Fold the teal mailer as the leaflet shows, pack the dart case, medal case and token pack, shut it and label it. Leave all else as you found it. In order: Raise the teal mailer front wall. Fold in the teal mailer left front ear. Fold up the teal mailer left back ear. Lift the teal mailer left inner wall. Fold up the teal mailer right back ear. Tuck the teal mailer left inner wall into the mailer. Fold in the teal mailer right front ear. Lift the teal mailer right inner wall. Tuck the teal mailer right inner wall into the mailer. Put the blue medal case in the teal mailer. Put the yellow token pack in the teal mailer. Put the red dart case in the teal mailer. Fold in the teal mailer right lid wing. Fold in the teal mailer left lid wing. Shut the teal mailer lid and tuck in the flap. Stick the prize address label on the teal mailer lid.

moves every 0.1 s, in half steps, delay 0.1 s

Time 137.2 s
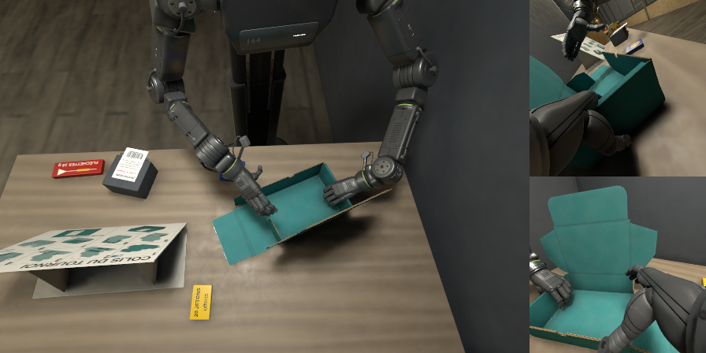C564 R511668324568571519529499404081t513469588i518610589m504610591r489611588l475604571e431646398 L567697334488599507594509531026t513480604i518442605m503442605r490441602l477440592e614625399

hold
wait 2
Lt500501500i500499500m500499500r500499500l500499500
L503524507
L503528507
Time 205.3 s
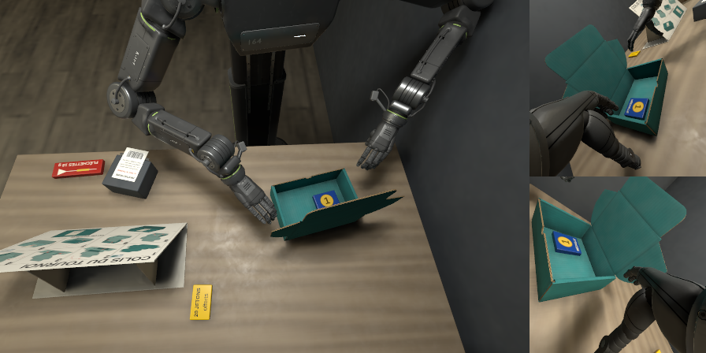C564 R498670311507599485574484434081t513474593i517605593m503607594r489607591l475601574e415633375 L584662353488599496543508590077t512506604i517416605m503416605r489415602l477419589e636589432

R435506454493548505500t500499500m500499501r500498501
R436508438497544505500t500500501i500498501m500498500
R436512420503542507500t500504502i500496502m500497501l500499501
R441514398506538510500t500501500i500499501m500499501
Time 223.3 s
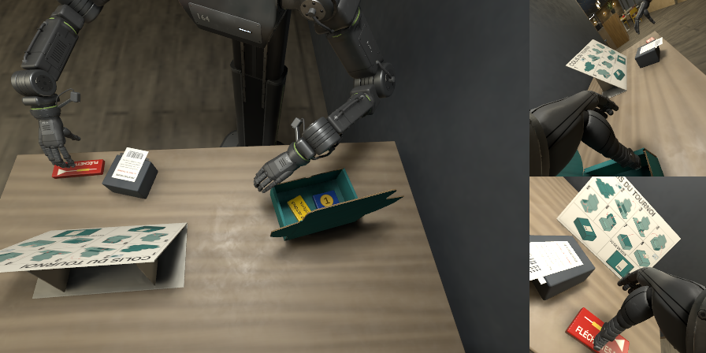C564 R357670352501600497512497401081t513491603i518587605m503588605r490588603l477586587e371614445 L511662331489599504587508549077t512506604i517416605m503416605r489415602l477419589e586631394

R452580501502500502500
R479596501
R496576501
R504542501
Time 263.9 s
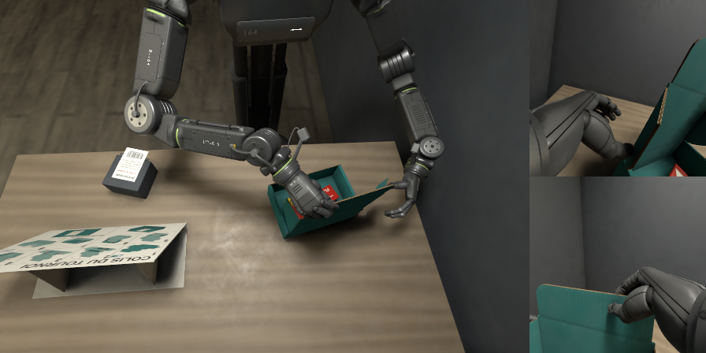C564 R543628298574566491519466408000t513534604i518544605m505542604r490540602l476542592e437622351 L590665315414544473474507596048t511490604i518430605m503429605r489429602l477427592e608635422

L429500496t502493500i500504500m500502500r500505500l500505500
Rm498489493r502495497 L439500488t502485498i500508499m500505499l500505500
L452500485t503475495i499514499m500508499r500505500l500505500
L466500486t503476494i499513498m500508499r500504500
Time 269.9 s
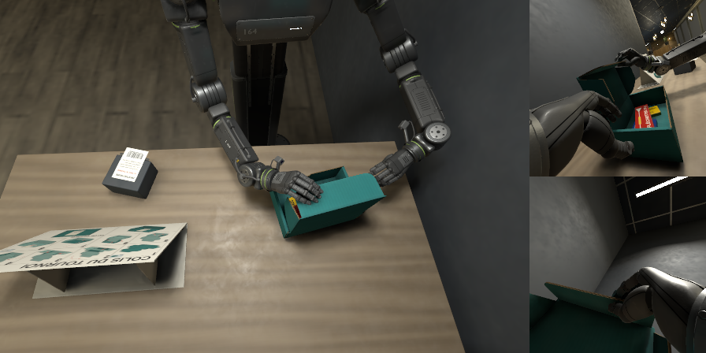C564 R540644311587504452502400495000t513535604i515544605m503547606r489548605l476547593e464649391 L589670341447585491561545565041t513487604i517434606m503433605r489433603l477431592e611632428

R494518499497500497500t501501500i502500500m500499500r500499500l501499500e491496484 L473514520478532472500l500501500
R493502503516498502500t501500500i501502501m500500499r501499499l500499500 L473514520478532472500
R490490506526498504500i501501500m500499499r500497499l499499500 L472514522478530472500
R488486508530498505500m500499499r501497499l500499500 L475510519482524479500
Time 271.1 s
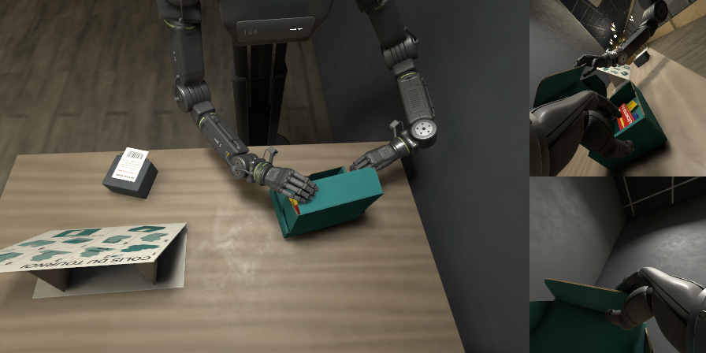C564 R534639312588525459510407464025t513522604i517559606m503560604r490559602l477561591e445649393 L583674345465593485585538537041t513487604i517434606m503434605r489433603l477432592e612631430

R459470499530496505500t500497500i500503500m500501501r500502500l500502500
R446472496532494505500t500494500i500504500m500504501r500505500l500505500
R432474491532494503500t500498500i500500501m500501500r500502500l500502500
R421474486532492503500t500493500i500504500m500505500r500506500l500505500
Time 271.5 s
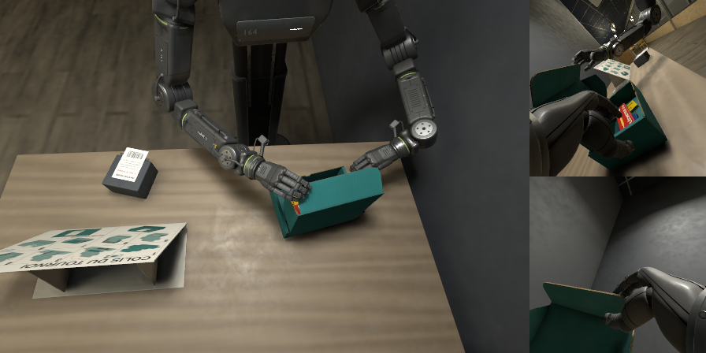C564 R526634312588535468514416448034t513517604i517564606m503563605r490564602l477565591e430643388 L583674345465593485585538537041t513487604i517434606m503434605r489433603l477432592e612631430

R417476485532492503500i500504500m500504500l500504500
R433480489526494502500
R460488495m500502500l500502500
hold
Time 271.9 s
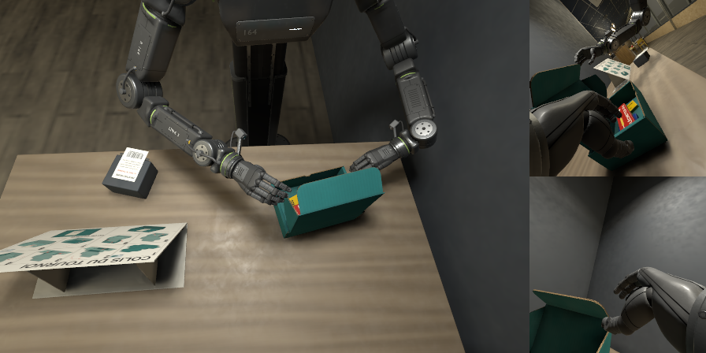C564 R514631310588541477517425436043t512512604i517567606m503567605r490568602l477569591e415633382 L583674345466593485585538537041t513487604i517434606m503434605r489433603l477432592e612631431

hold
L500500502
hold
hold
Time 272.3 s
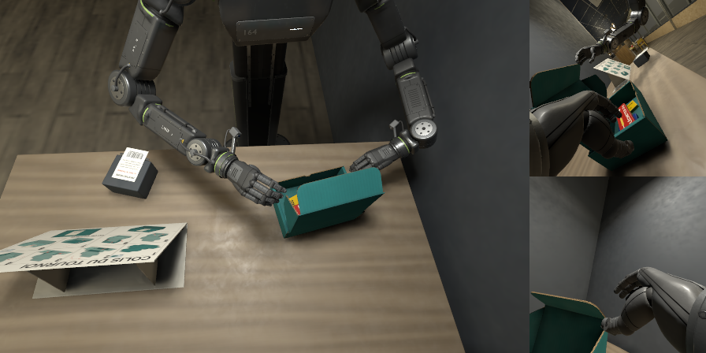C564 R514631310588541477517426435044t513511604i517568606m503568605r490568602l477569591e414633382 L583674345466593485585538537041t513487604i517434606m503434605r489433603l477432592e612631431

hold
R499498504
hold
hold
R500500502
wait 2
R498494471507496514500t500498500i500502500m500502500r500502500l500502500 L497524503
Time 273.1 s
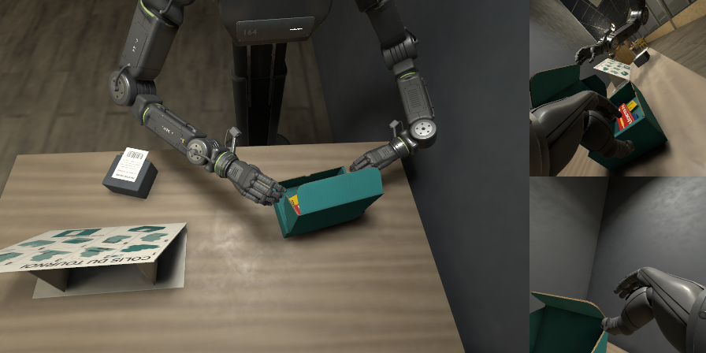C564 R514631310588541477517426435044t513511604i517568606m503568605r490568602l477569591e414633382 L583674345466593485585538537041t513487604i517434606m503434605r489433603l477432592e612631430

R501490441517492526500t500497500r500503500 L495546503500498500500
R518482428522492538500t500496500i500503500m500504500r500504500l500503500 L495554503
R542480440526492541500m500502500r500502500 L496544501
R569476460525494543500t500496500i500504500m500504500r500503500l500504500 L500524502
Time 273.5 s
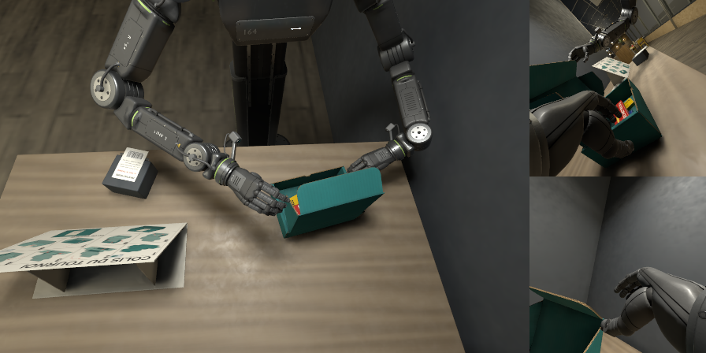C564 R516630301582555485531435430049t512508604i517570606m503570605r490571602l477572591e411614361 L582681346465593485585538538041t513487604i517434606m503434605r489433603l477432592e609634430

R586474475525492545500t500498500i500502500m500502500
R597476481525492545500t500496500i500504500m500504500r500504500l500504499
R600480486525492545500t500498500m500502500l500501500e616318397 Lm500503501
R597492500525492545500t500496500i500504500m500504500r500504500l500503499 Li501503500m500504502
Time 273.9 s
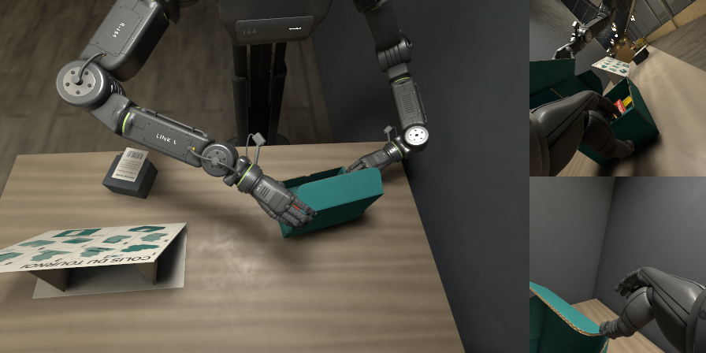C564 R531627297567574499548456424056t512505604i517574606m503574605r490574602l477576591e425587340 L582682346465592484584539537043t513487604i517432605m503432604r489433603l477432592e609634430

R591502513523492544500m500502500r500502500
R575518523520494539500t500497500i500503500m500503500r500503500l500502499 Lm500505502
R556530533516494530500t500498500 Li500504499
R528536549507496516500 Lm500506501
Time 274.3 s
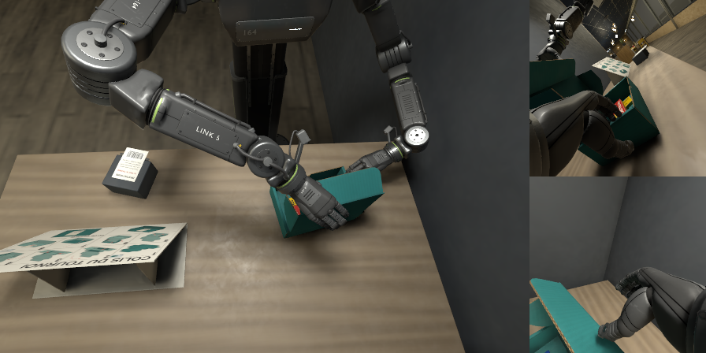C564 R547629301545588514560482422063t512501604i518578606m503577605r489578602l477578591e448563333 L583682346464592484584539537043t513487604i518433605m503431605r489433603l477432592e609634430

R500534564497498503500 Lm500507501
R482534568489500493500
R477536566486500489500 Li499503500m500508501
R479544563486500489500t500499500e443602516
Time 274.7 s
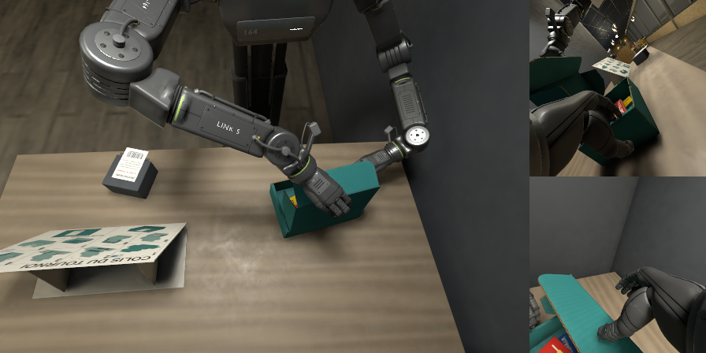C564 R546635310544589512561481423063t513502605i518578606m503578605r489578602l478577591e442576333 L582682346464592483584539537041t513487604i518435605m503432605r489433603l477432592e609634430

R480550561488500489500t499498500e454594520 Lm500507501
R482554561488500489500 Lm500507501
R482556560488500489500t499497500
R481560555486500489500 Lm500508500
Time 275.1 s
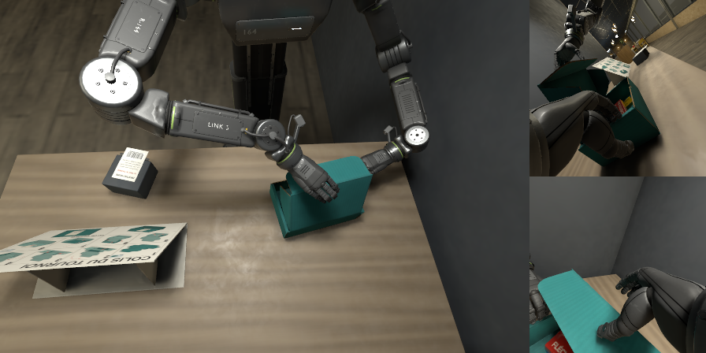C564 R543643321549587506559471425064t513501605i518578606m503578605r489578602l478577591e435592337 L582681346464592483584539537041t513487604i517436605m503433605r489433603l477432592e609634430

R483564549483500486500
R484570542478500481500 Li500500501
R486574534472502477500t498502500i500499500m500498500r500498500l499501500e470624579 Lm500509501
R486578524469502474500t499505500m500499500 Lm500509500
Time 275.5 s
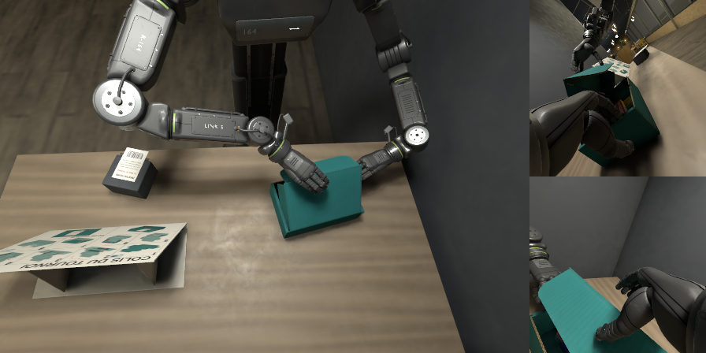C564 R540655329558581495556456429067t514498604i518578606m503578605r489578602l478577591e429611347 L582681346464592483584539537041t513487604i517436606m503433606r489433603l477432592e609634430

R488578518469500474500t499514501i500495500m500497500r500496500l499499501 Li501500500
R488572516470500477500t500525500i500489501m500494500 Li501499500
R488568518475500482500t500527498i500488500m500493499r500495500l500496501e495592603
R487564520479502485500t499514499i500495500m500496500r500497500e501574595 L500514502
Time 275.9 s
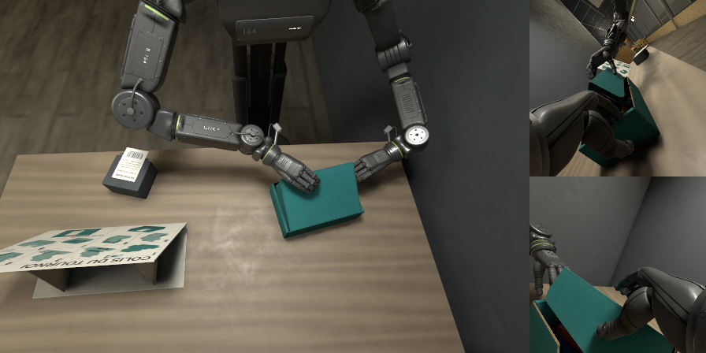C564 R539665332568572484549440437049t516511605i518571606m503573605r490575602l477576591e427629364 L582681346464592483584539537040t513487604i518435606m503434605r489433603l477432592e609634430

R487560520482502488500t497510498i500493499m500491500r500493500l500493500e505556577 Li500499500m501509500
R491544514t495489500i500502499m500500501r500499500l500499500e506536553
R494526507493500496500t495486500
Rt495486499m500501500 Lm501510499
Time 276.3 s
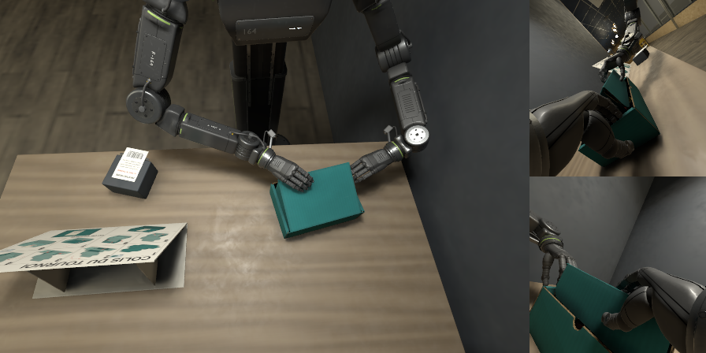C564 R538673335572565478544431443044t516513605i518569605m503570606r490570602l477571592e427636374 L582681346464592483584540537041t513487604i518434606m503433606r489433603l477432592e609634430

Rt495491499
Rt495496499
R498502500502502502500t494494499i500502500m500503499r500502500l500502500 L497510503505498497500t500499500m500511498r500501500
R496502501507502506500 L499484506507492495500
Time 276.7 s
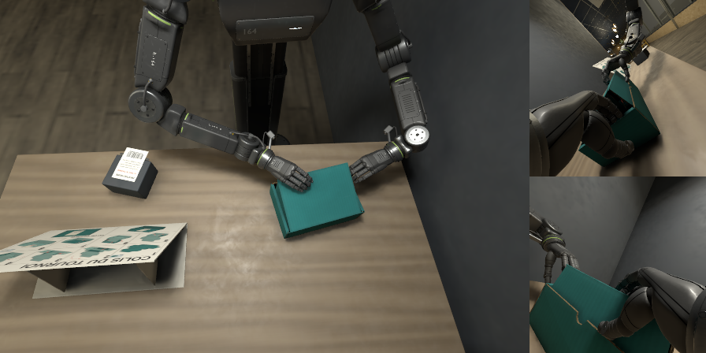C564 R538674335573565477544431443054t514505604i518571605m503571605r489572602l477573592e427636374 L582681346464592483584540538041t513487604i518434606m503433606r489434603l477432592e609634430

R495500505514500511500t494493499i500503500m500504500r500504500l500503499 L502456509510484494500i500501499m500506499l500501500e528474529
R491498510519498517500t494492499i500503500l500503499 L507438514512474494500m500501499
R490496516521498517500t494490499i500503500m500503500r500503500 L510436519513466495500t500499500i500502500m500495501r500502500l500502500
R489500520524498520500m500502500r500502500 L511442523515462495500
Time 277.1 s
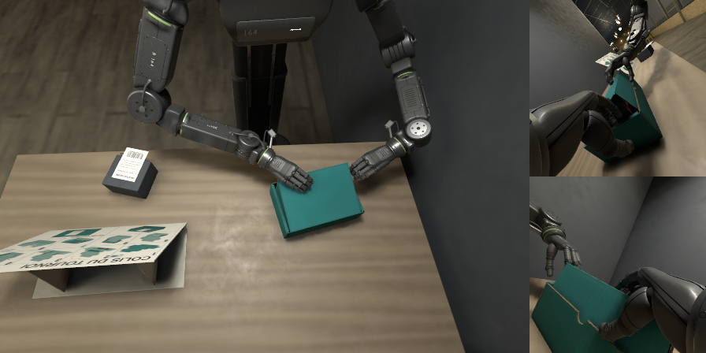C564 R537674336568571482548438438058t511504604i518575605m503575605r489575602l477576592e426634371 L584675347468594485580535548037t513487604i518435605m503439605r489434603l477433592e614629437

R491508523526500520500t498491499l500502499 L511446523515460495500t500498500
R490516524530500523500t503502501i500501500 L512446521515460495500t500496500i500501500m500501500l500501500
R490524526531500526500t504506501m500498500 L510450519513462497500t500499500m500501500
R491532523531498526500m500497500 L507464514509472498500
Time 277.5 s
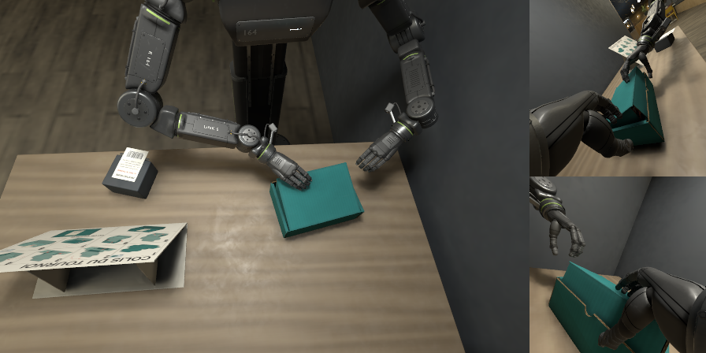C564 R535676340557582496556458428067t511498604i518577605m503579605r489579602l478576591e426627362 L586664351476596487565526571034t513484604i518437605m503437605r489436603l477434592e618622445

R494534517528498523500r500497501
R496526509519500517500 Lm500499500
R497512503510500509500r500496501
R498504502m500501500r500496500
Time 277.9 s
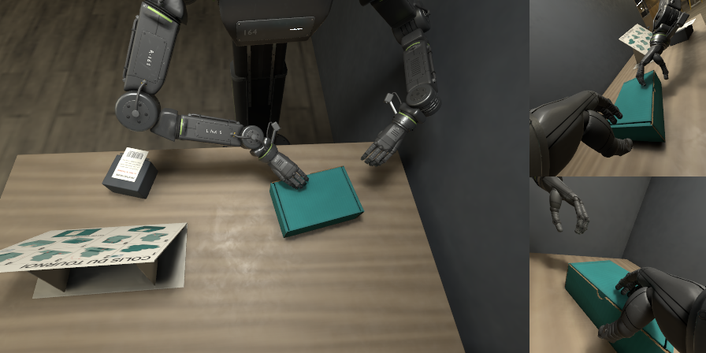C564 R534681343549587507559473424062t512502604i518577605m503576605r490579602l478576591e429623356 L587662352477596487560525576035t513485604i518437605m503437605r489436603l477435592e619620447

hold
Rr500495500
hold
Rr499494500
hold
Rr499493500 L499500504
Rr499493501
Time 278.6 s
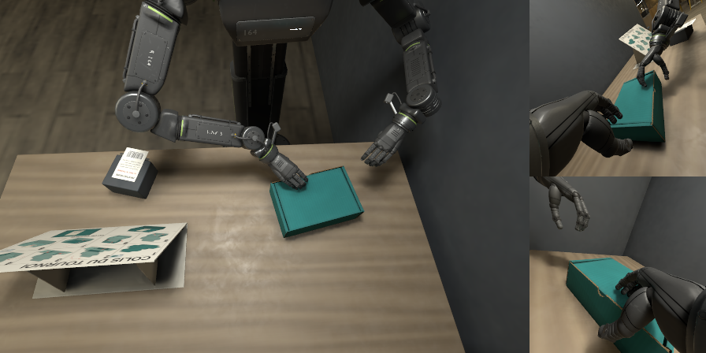C564 R534681343548587507560474424062t512502604i518577605m503577605r490579602l478576591e429623356 L587662352476596487560525576036t513485604i518437605m503437605r489436603l477435592e619620447

hold
Rr499493501
hold
Rr499492501
R497488505
R496466509e493480486
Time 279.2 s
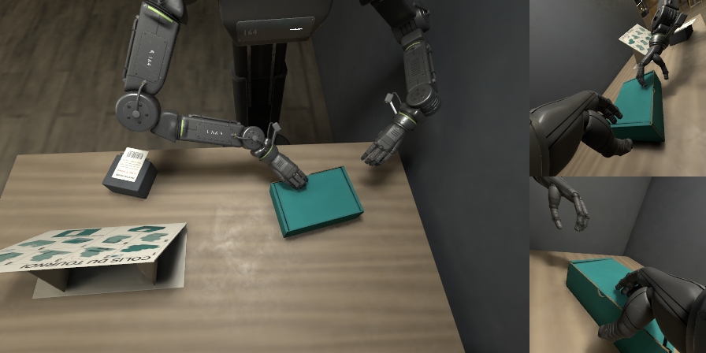C564 R534681343548587507560473424062t512502604i518577605m503577605r490578602l477576591e428622356 L587662352476596487560525576036t513485604i518437605m503437605r489436603l477435592e619620447

R488444509498504500500t501499500i500501500m500501500r499495500l499503499e483472486
R475430509492510500500r500503500e470474495 L498498502
R457426507484518498500t500498500i500502500m500502500r500508499l499504499e456482513
R443428507478524499500l500502499
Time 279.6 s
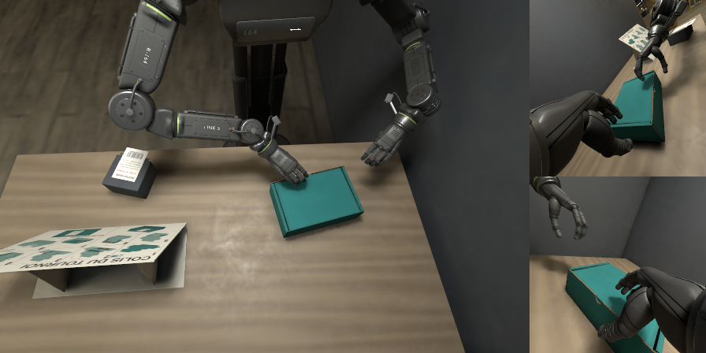C564 R532672344548588504557472423064t513501604i518578605m503578605r489573603l477579590e424618355 L587662352476596487560525576036t513485604i518437605m503437605r489436603l477435592e619620447

R432428503474528498500t500497500i500503500m500503500r501506499l500503499
R428430502471530500500
R440442501478526499500
R463464502486518499500
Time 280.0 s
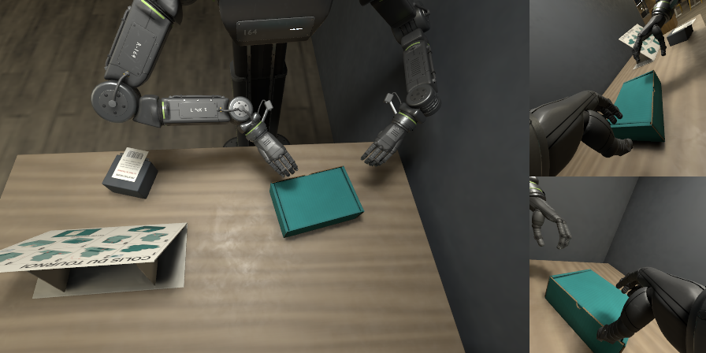C564 R521659344547587483544460420069t513498604i518581605m503580605r490580602l477581589e414617361 L587662352476596487560525576036t513485604i518437605m503437605r489436603l477435592e619620447

hold
hold
hold
hold
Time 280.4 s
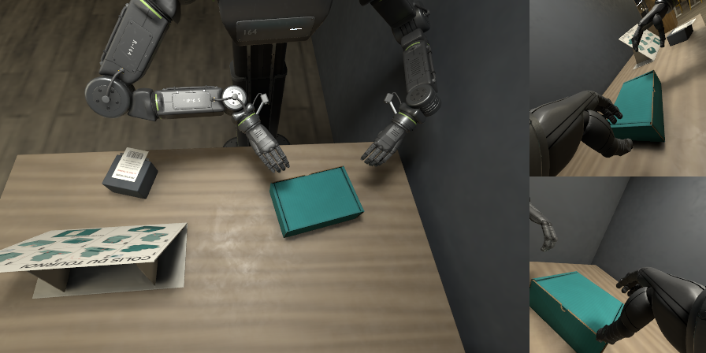C564 R517656343546586477540457419070t513498604i518581605m503581605r490581602l477581589e413617362 L587662352476596487560525576036t513485604i518437605m503437605r489436603l477435592e619620447

R500500502e498508510
Re493530537
Re489550565
Re491562584
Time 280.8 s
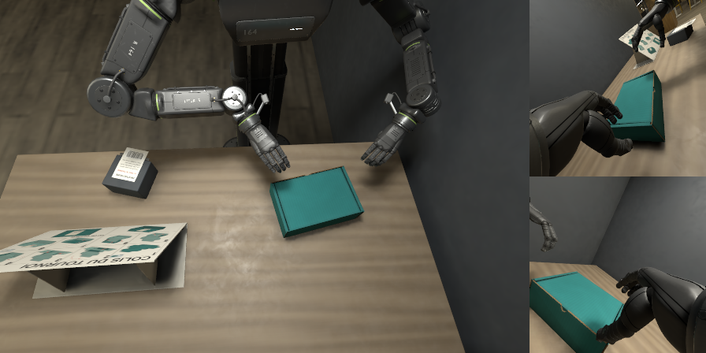C564 R518656343546586477540457419070t513498604i518581605m503581605r490581602l477581589e412621367 L587662352476596487560525576036t513485604i518437605m503437605r489436603l477435592e619620447

Re497564592
R498498502498500500500e504562597
Re514560602
Re523556604
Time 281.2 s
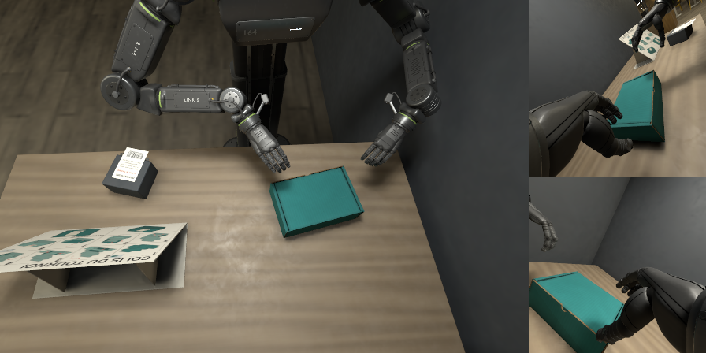C564 R518656343546586477540457419070t513498604i518581605m503581605r490581602l477581589e413632383 L587662352476596487561525576036t513485604i518437605m503437605r489436603l477435592e619620447

Re531554606
Re541550608
Re548546603
R498500502e538530574
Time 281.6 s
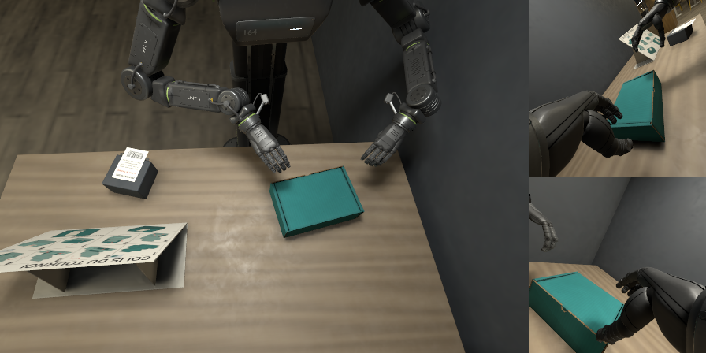C564 R518656343547585477540457419070t513498604i518581605m503581605r490581602l477581589e419641401 L587662352476596487560525576036t513485604i518437605m503437605r489436603l477435592e619620447

Re524516540
hold
hold
hold
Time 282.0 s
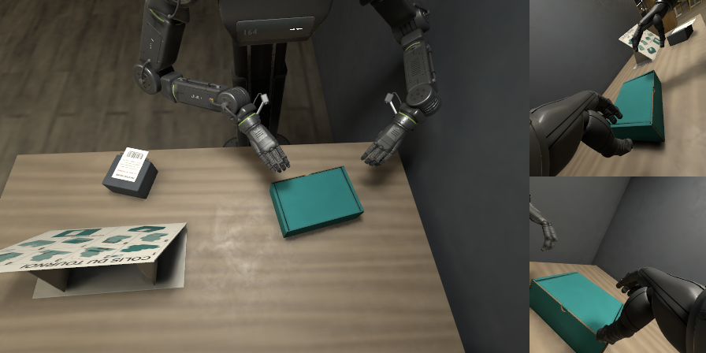C564 R518656343546585477540456419070t513498604i518581605m503581605r490581602l477581589e422643406 L587662352476596487560525576036t513485604i518437605m503437605r489436603l477435592e619620447

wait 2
Rt500498500i500502500m500501500r500501500
Rt500495500i500505500m500504500r500503501l500501499
Rt500493499m500507500r500506501l500503498
Rt500493499i500506499m500508500r500507500l500505497
Rr500506500l499507496
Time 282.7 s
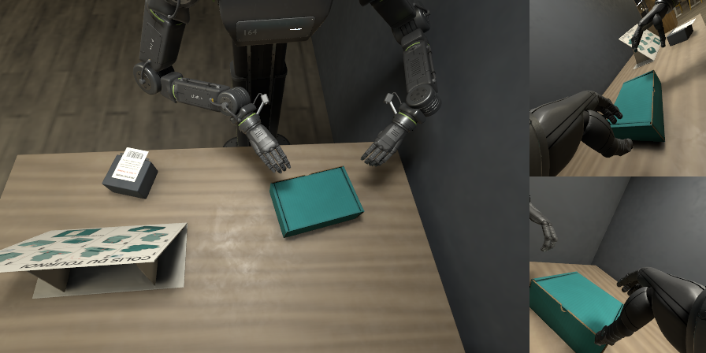C564 R518656343546585477540456419080t513493604i518586605m503586605r490585603l477581589e422643406 L587662352476596487560525576036t513485604i518437605m503437605r489436603l477435592e619620447

Rl499505497
Rl499505497
hold
B498501496
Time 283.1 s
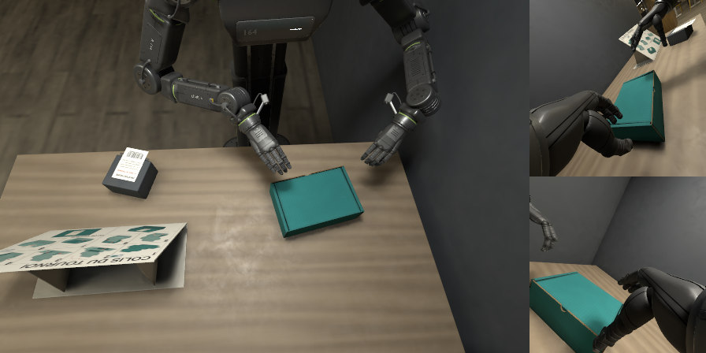C564 R518656343546585476540456419081t512489603i518589604m503590605r490590602l477585587e422643406 L587662352476596487561525576036t513485604i518437605m503437605r489436603l477435592e619620447

B493503484
B484507466
R499498506 B477510450
B472512440
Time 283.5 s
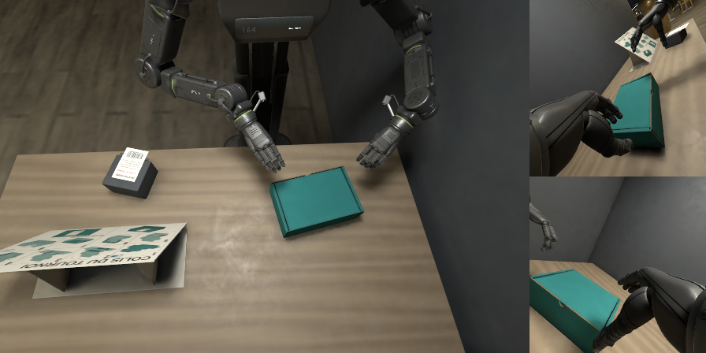C564 R511657348544586473533456416081t513489603i518589604m503590605r490590602l477585587e421643420 L581663351475596490567525570036t513485604i518437605m503437605r489436603l477435592e621620443

B471513437
B474512442
B480509455
B488505472
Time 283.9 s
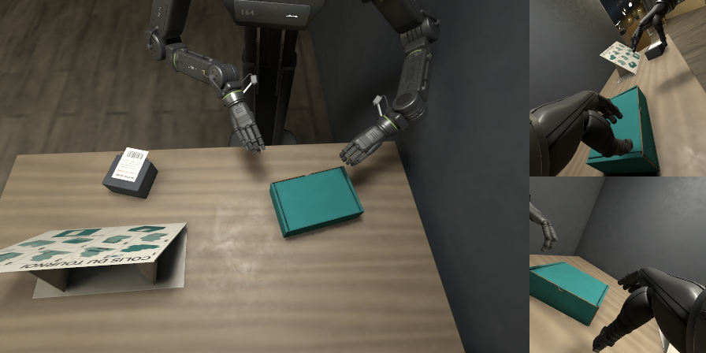C564 R500656361539585465518456412081t513489603i518589604m503590605r490590602l477585587e423643445 L570662352474596493578525558036t513485604i518437605m503436605r489436603l477435592e624620435

hold
hold
hold
hold
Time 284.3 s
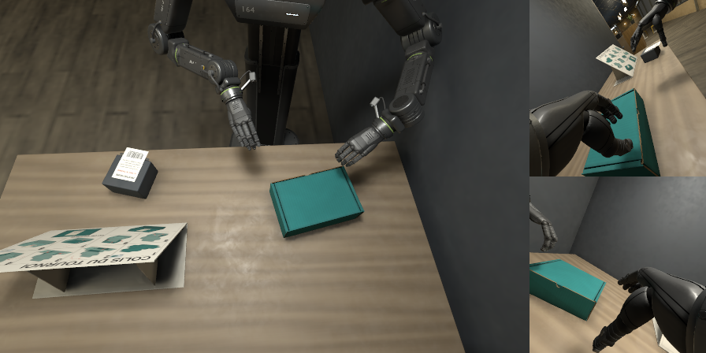C564 R499657361538585465517456412081t513489603i518589604m503590605r490590602l477585587e423643448 L568662351474596494579525557036t513485604i518437605m503436605r489436603l477435592e624620434

hold
hold
hold
hold
